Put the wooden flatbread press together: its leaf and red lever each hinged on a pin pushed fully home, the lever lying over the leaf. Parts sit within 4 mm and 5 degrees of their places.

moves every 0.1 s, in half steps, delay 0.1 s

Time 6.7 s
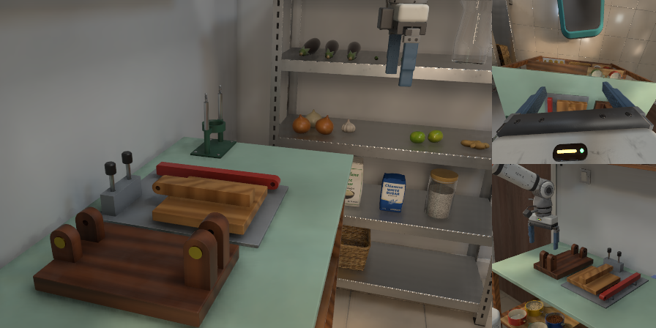C521 R573539458500600499490499401110e652444425

hold
B503500500
B510500500
B520500500
B529500500
B537500501
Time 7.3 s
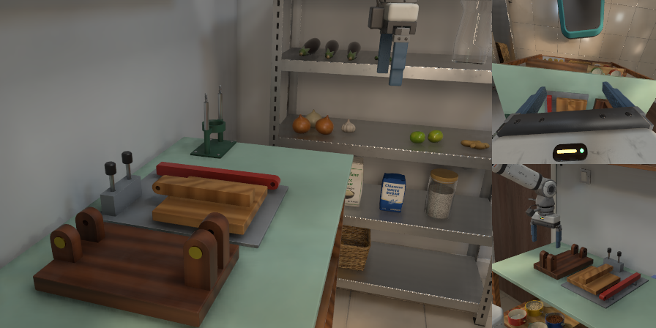C521 R565539458499600499490499401110e644444426

B543500501
B546500501
B547500501
B546500502
B542500502
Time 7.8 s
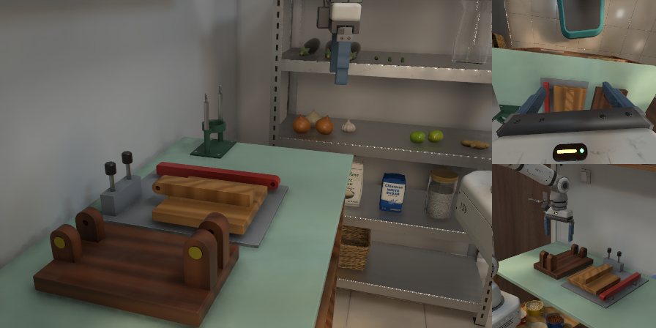C521 R541539461500600499490499401110e620444428

B536500502
B528500502
B519500502
hold
hold
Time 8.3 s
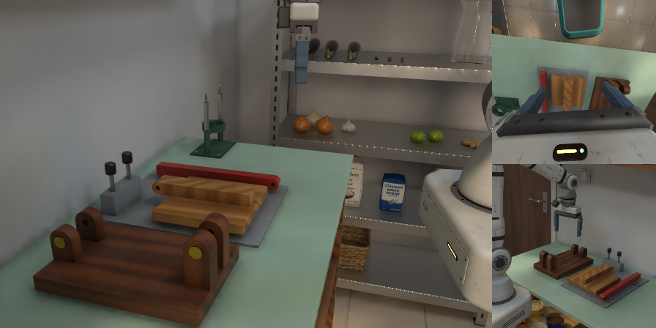C521 R528539462500600499490499401110e608444430

hold
hold
hold
hold
R491510503500502498466 B500500500
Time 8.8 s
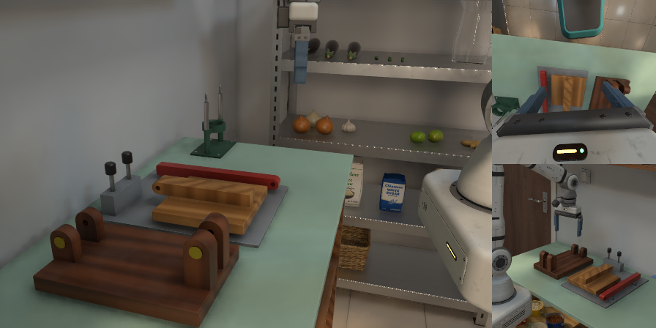C521 R529539462500600499490499401110e608444430

R478524508499502496500
R463544514497504491500
R452556518498506489500
R444566521498508488500
R439572524498508486500
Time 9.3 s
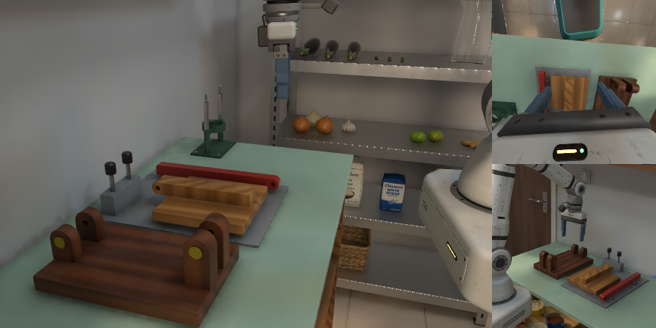C521 R518551466508600497485498401081e589447437

R437574524498508486500
R437574524498508488500
R437574524498508488500
R437574524498508486500
R437574524498508486500
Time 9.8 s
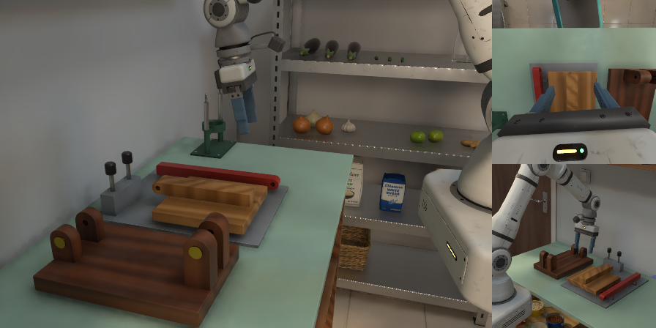C521 R501571473522597494477499403076e561462448

R439572522498508488500
R446564519498506489500
R455554517499506492500
R465540512499504494500
R476528510499502496500
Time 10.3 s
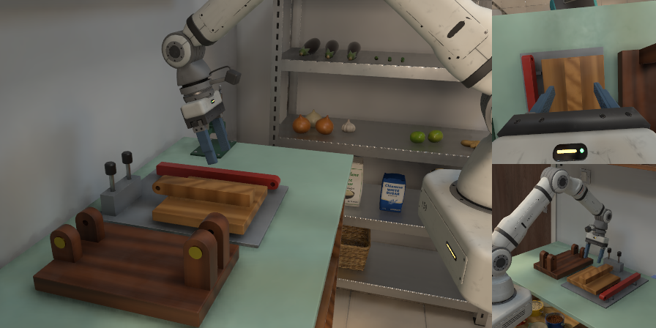C521 R488587478531595490472499404076e542481455

R487516506500502498500
R493508503
hold
R500500500500500500500
hold
hold
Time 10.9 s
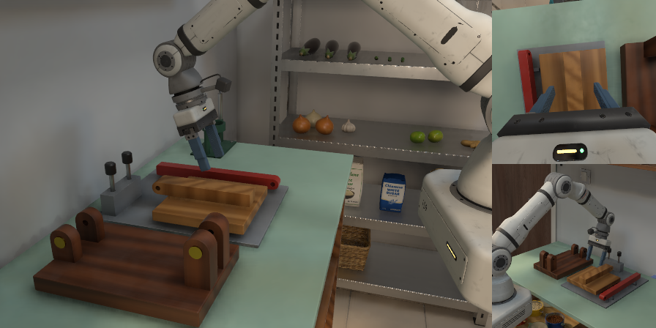C521 R486589479532594490471500404076e540484456

R500512502
R500528502
R500548502
R500558502
R500560502
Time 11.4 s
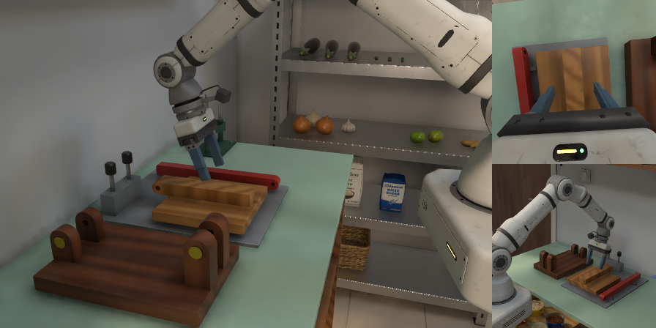C521 R486599479532594490471500404076e537489458

R500552502
R500540500500500500500
R500530500
R500516500
R502508500
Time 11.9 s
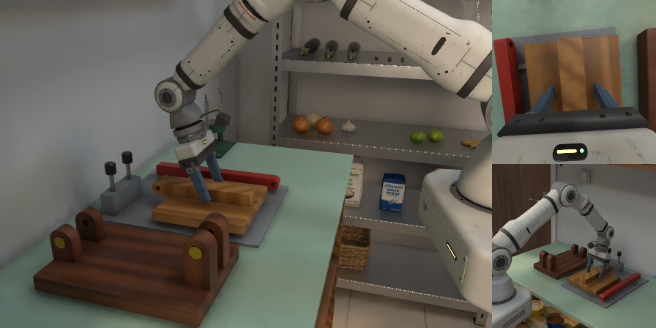C521 R486609480533594490471500404076e534495459

hold
hold
R498500500500500500460
R500500500500500500460
R500500500500500500460
R500498500500500500460
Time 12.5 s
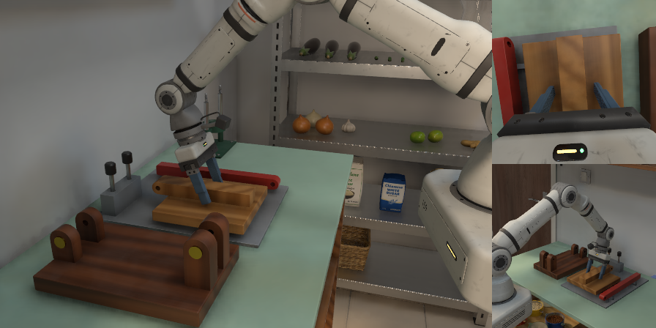C521 R486609480533594490471500404070e533495459

R500498500500500500466
hold
hold
hold
hold
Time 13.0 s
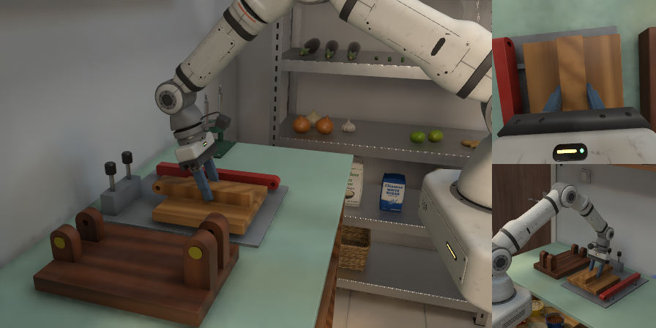C521 R486609480533594490471500404044e533495459

hold
R500484500
R500464500
R500434500
R500410500
R497400495
R494402489
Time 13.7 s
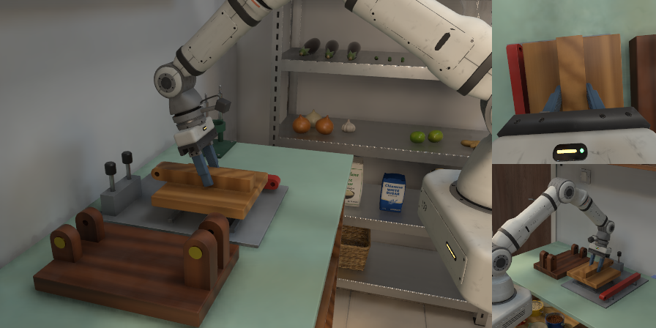C521 R486595480533594490471500404044e539486457

R485412469
R476426449
R467450430
R461472416
R458490410500502500500
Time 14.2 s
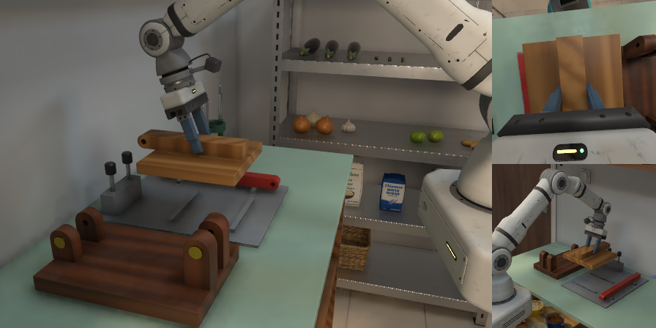C521 R479577467533594490471500404044e540481448

R457498406
R457502408
R457500408
R457502406
R459500408
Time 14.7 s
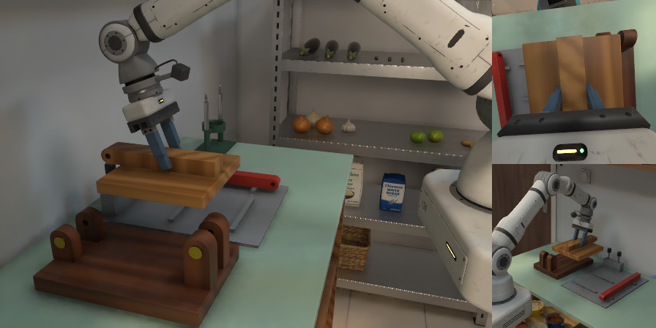C521 R467578442533594490470500405044e532487436

R463500417
R467500430
R476498447
R482498462
R491494480
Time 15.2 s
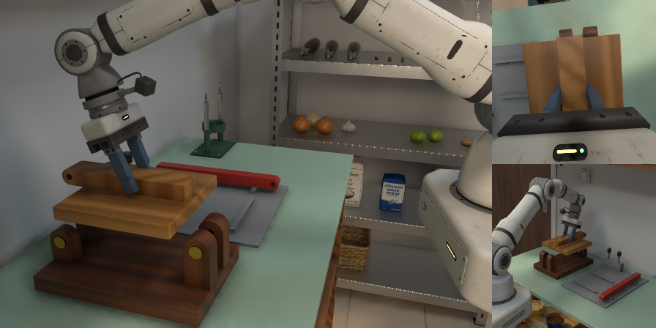C521 R458579423533594490470500405044e527495428

R496496489
hold
hold
hold
hold
hold
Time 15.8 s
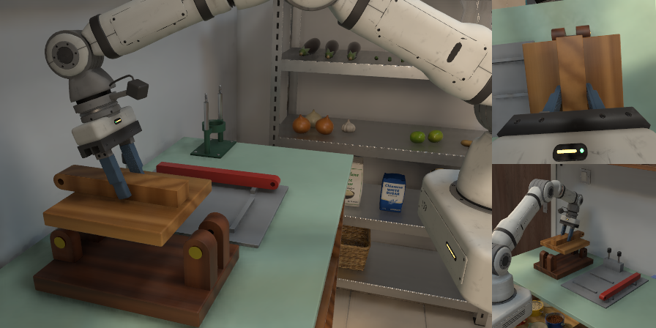C521 R457579421533594489470500405044e527496427

R502492500
hold
R502492500
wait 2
R504508499
R507524497
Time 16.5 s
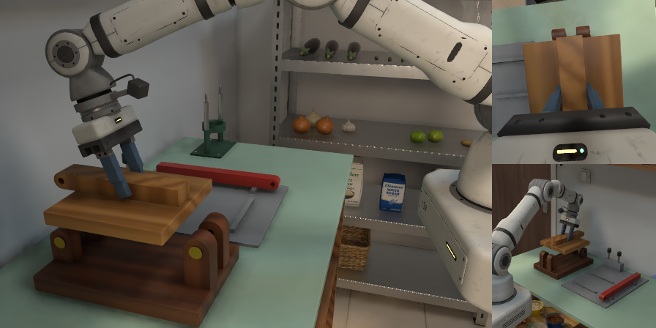C521 R458580421533594489470500405044e527495427

R507540497
R504546501
R502540500
R502528500
R502514500
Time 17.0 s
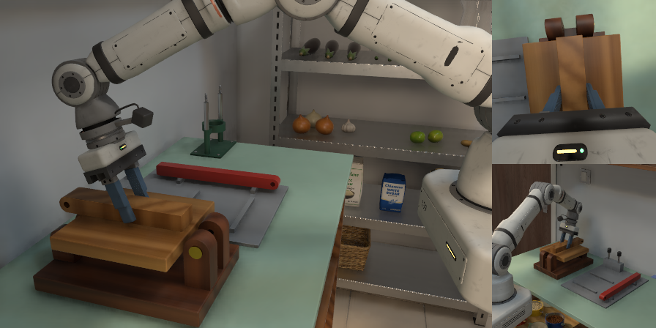C521 R458592421533594489470500405044e525500427

R502506500
hold
hold
hold
R500498502498500500500
R500504502
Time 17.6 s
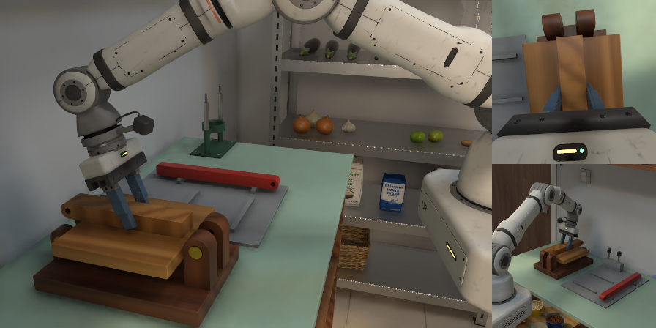C521 R458593421533594489470500405044e524500427

R500506502
R500502500
R500500500
R500500498
R500500498
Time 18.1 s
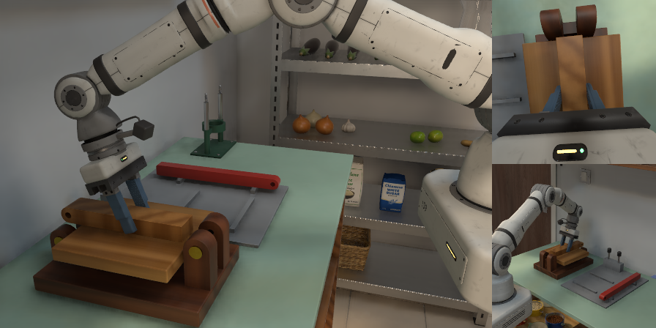C521 R458596421533594489470499405044e524502427

R501502496
R500502498
R500504498
R500506500
R502508500
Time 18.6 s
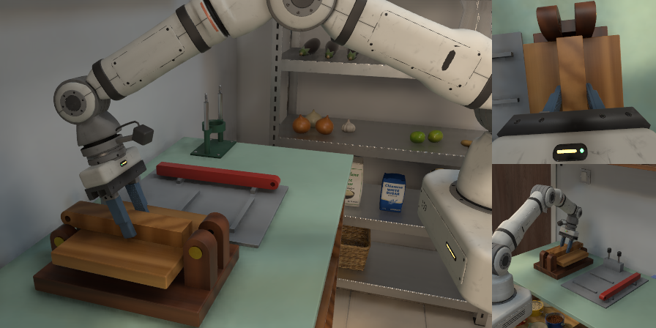C521 R458598420533594489470499405044e523503427

R502512502
R502514502
R500514502
R500512502
R500510502
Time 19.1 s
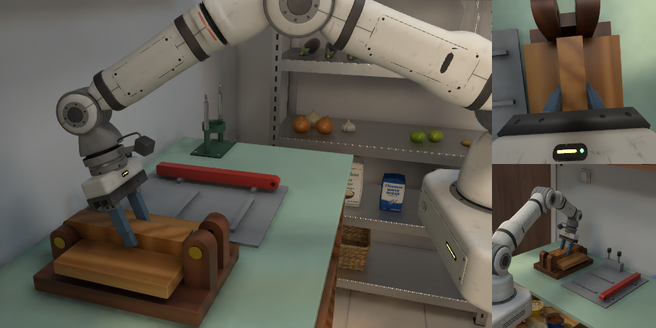C521 R458603420533594489470499405044e522506427

R500506502
R500502500
R500500500
hold
hold
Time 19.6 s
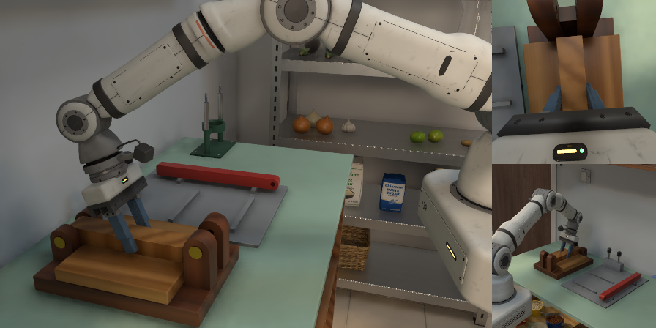C521 R458605421533594489470499405044e521508427

R500502500500500502522
hold
hold
hold
hold
hold
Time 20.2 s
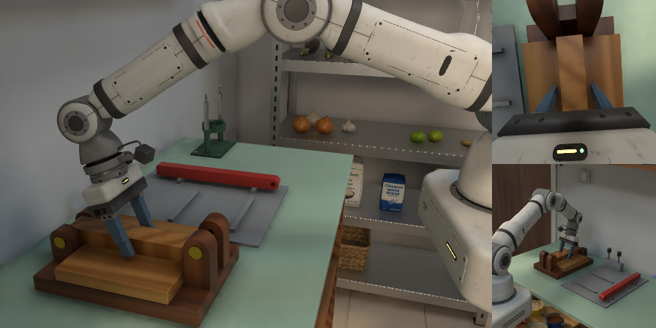C521 R458605421533594489470499405066e521507427

hold
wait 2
R502482500
R502462500
R503438505
R506426511500500498500
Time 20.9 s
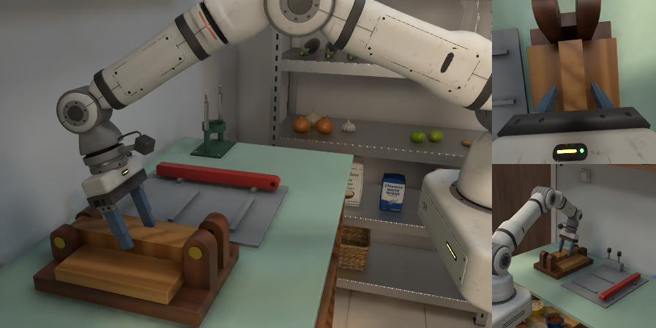C521 R458600421532594489470499405066e522505427

R515432529
R524450551499500496500
R534476575499500496500
R542496590499500496490
R547504595499500496500
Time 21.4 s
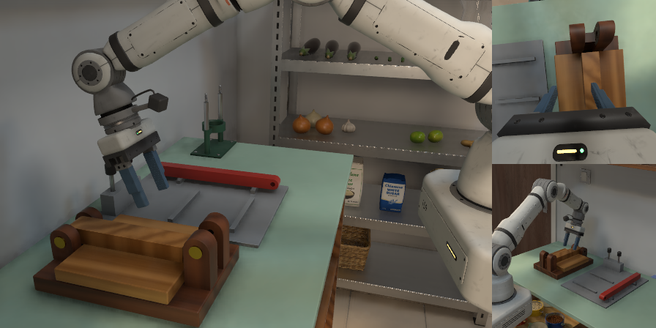C521 R466587436535593488470499405066e529493435

R546506597501498496500
R544508597501498496500
R545508595499500496500
R545508595499500496500
R544506597501498496500
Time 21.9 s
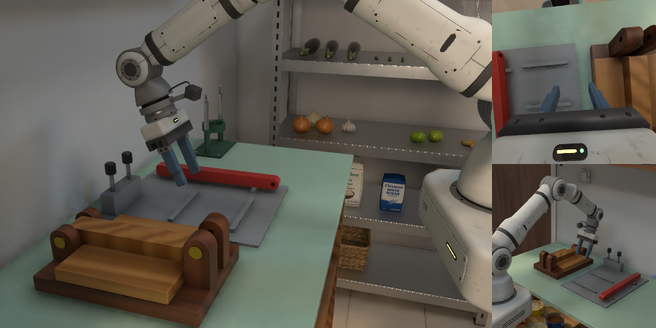C521 R478590462538592487471498404056e534489449

R546508597501498496500
R547508595499500496500
R545508595499500496500
R545506595501498496500
R544506597501498496500
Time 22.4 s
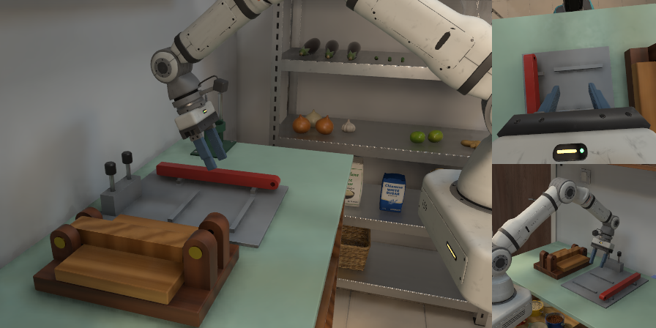C521 R491592488541590487472499404056e538490462

R545508595501500496500
R540508588501500496500
R534506575499498496500
R527504557
R520502540500500498500
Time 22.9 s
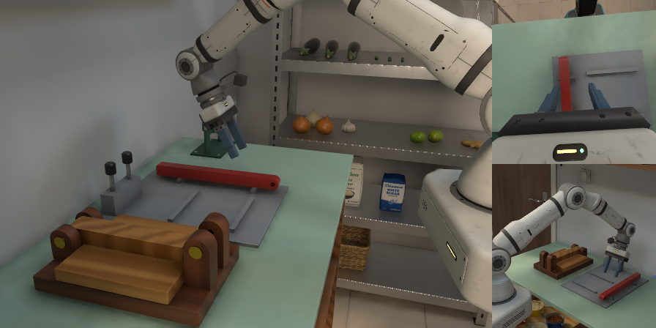C521 R501594509544589486472498404056e542494474

R512500524
R506502513
hold
hold
hold
hold
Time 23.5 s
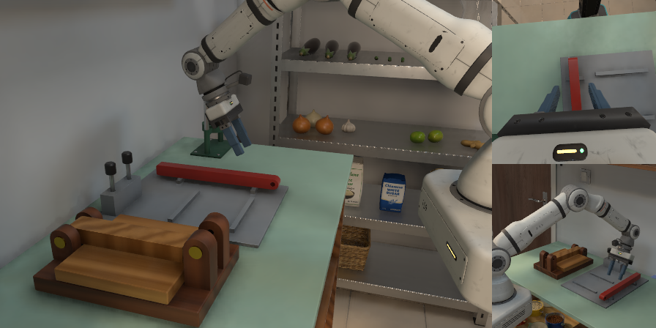C521 R503594513544588486472499404056e543494476

hold
hold
R498500500
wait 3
R502512500
R500528500
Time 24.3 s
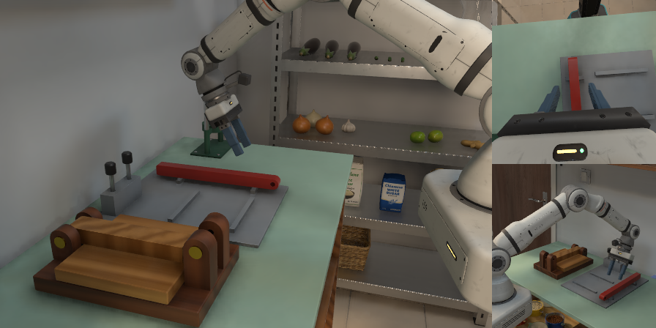C521 R502594513544589486472499404056e542495476

R500548500
R498560500
R500562500
R500554500
R500540500
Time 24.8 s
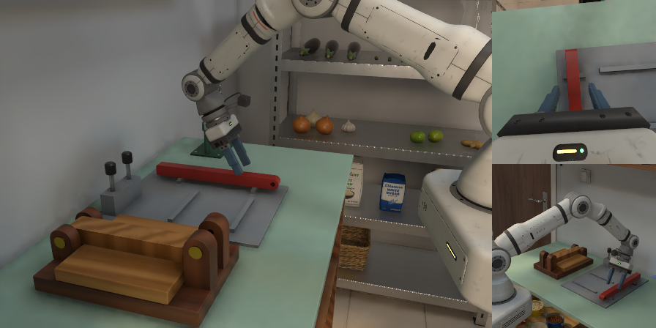C521 R502610513545588486472499404056e539504478

R500530500
R500518500
R500510500
hold
hold
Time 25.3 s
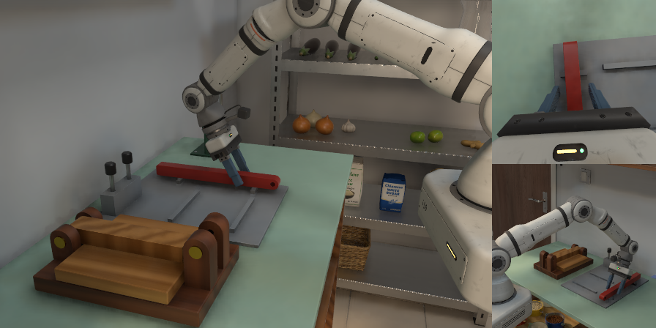C521 R502614513545588486472499404056e538507479

R500498498500500500460
R500498498500500500460
R500500500500500500460
R500500500500500500468
hold
hold
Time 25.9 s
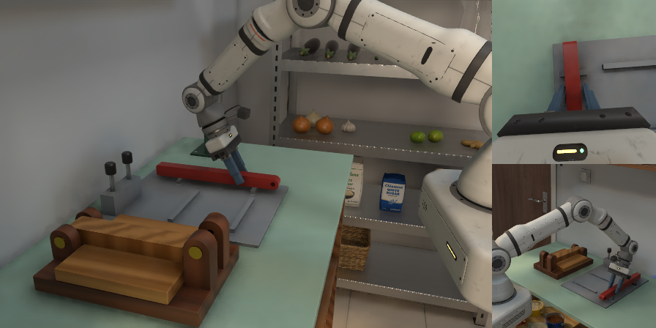C521 R502614512545588486472499404027e538507479

hold
hold
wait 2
R502480500
R500460500
R500434500
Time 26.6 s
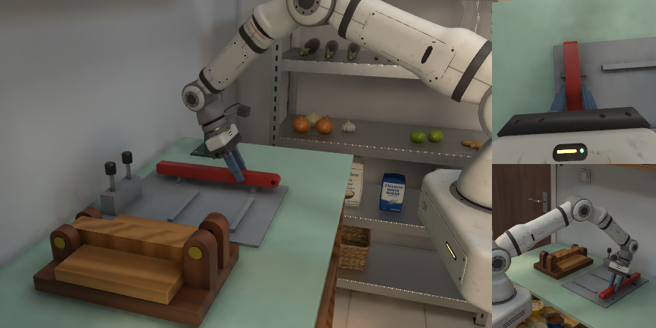C521 R502612512545588486472499404027e538506479

R500414500
R498400498
R496400489
R489408470
R484422449
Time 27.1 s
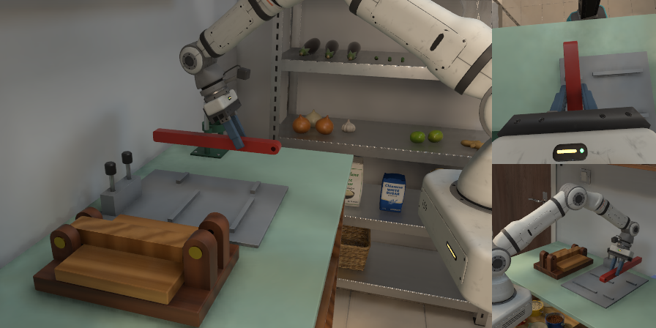C521 R501586509544589486472499404027e544490473

R476446425
R471468410500502500500
R466488399
R467498397
R467500395
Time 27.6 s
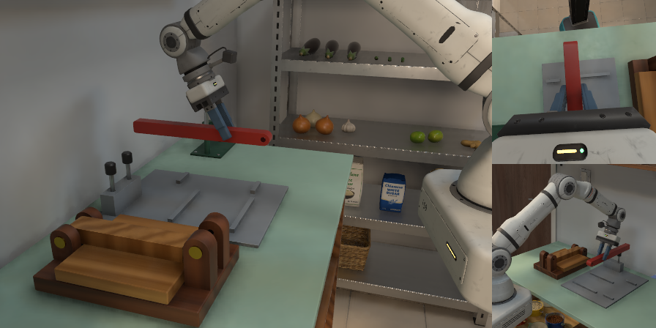C521 R493578485545588486472500404027e542484460

R467502395
R465502397
R465502397
R465500397
R467500397
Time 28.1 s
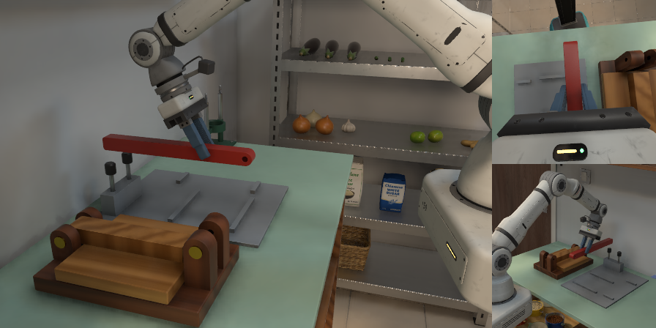C521 R483579457545588486472499404027e537484446

R467502397500502500500
R467502395
R465502397
R466502399
R471506410
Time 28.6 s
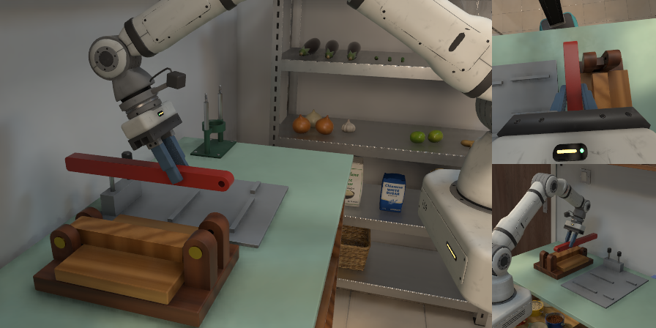C521 R473580430546588486471500404027e531489432

R477512423
R482518448500502502500
R491522470
R496516487
R499510496
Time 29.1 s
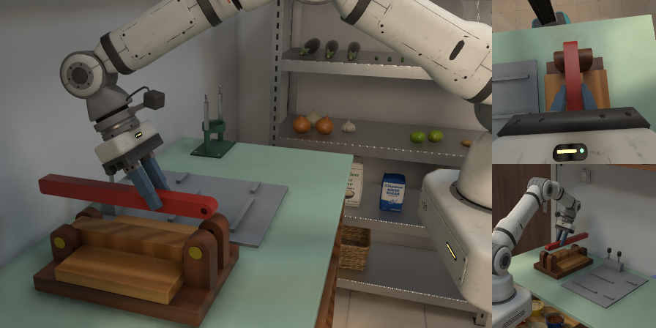C521 R469584417545588485470500405027e528494426

hold
hold
hold
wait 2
R499502504
R497506504
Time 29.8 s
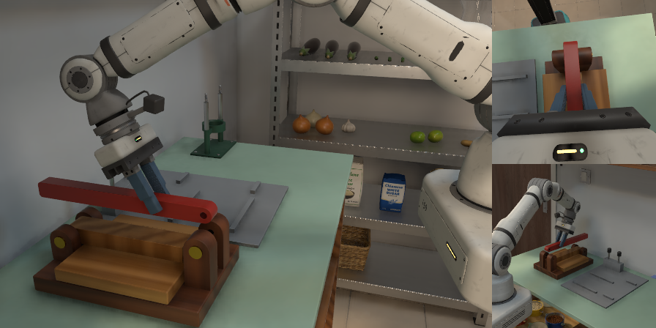C521 R469585417545588485470499405027e527495426

R497510504
R500508500500498502500
R500506500
R500504498
R498504498
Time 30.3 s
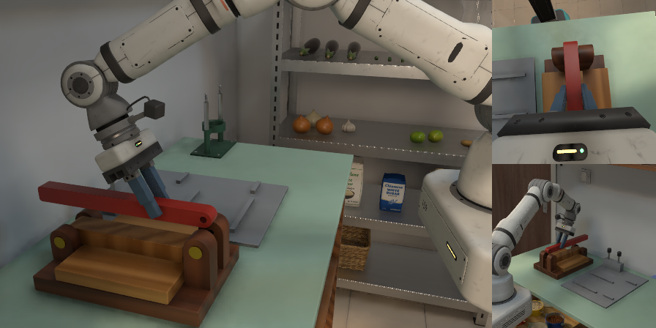C521 R469587417545588486471499404027e527496426

R498504498
R500506498
R500508498
R500512498
R500514500
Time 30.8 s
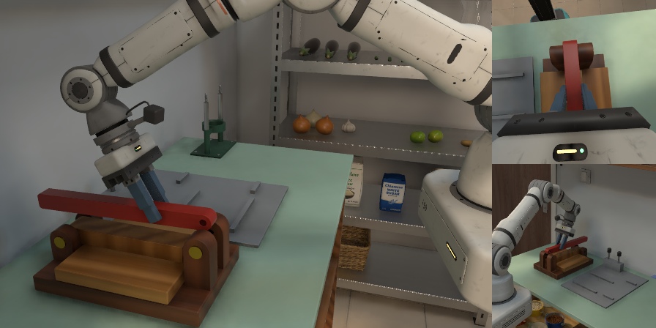C521 R469590417545588486471499404027e526497426

R502516502
R502518502
R500518502
R500516502
R500512502
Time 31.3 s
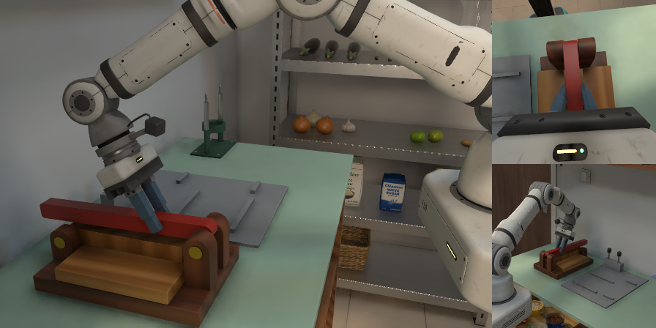C521 R469595417545588485471499404027e525499426

R500510500500500500500
R500506500
R502504500
hold
hold
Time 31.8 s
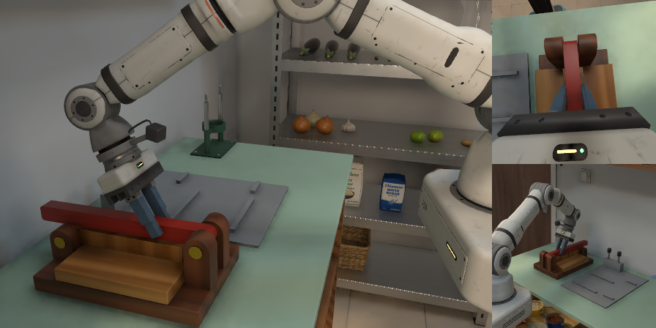C521 R469596417544589485471499404027e525500426

hold
R502500500498500498519
hold
R502500500500500498500
R500500500
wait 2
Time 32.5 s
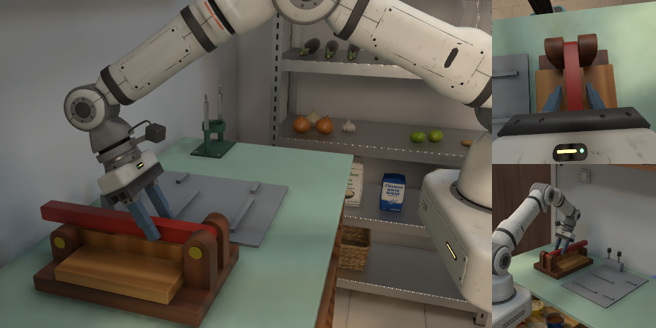C521 R469597417545588485471499404046e524501426

hold
hold
R500482500
R500460500
R497438504501502504500
R494430509505504507500
